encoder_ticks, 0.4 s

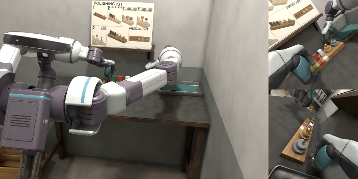R joints -51 138 81 44 133 -74 -87, 950 -412 863, 14 -1 -99, 17 98 2, 9, tips 21 43 153, 30 69 154, 5 75 154. L joints 141 20 -100 110 51 -71 86, 748 -152 939, 21 -5 -98, -94 25 -21, 38, tips 22 -29 153, 29 -87 155, 5 -87 154. Torso joints 278. Base. Camera -769 -471 1582, 90 9 -43, 12 -99 3
1473,3616,2975,2553,3563,1203,1059,9,21,43,153,30,69,154,5,75,154,3650,2279,909,3303,2630,1238,3025,38,22,-29,153,29,-87,155,5,-87,154,278,0,0,2048

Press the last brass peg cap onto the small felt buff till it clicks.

1487,3584,2973,2582,3561,1216,1088,0,25,69,143,29,53,147,6,64,149,3650,2279,909,3304,2630,1237,3025,37,22,-29,153,29,-87,155,5,-88,154,278,0,0,2048
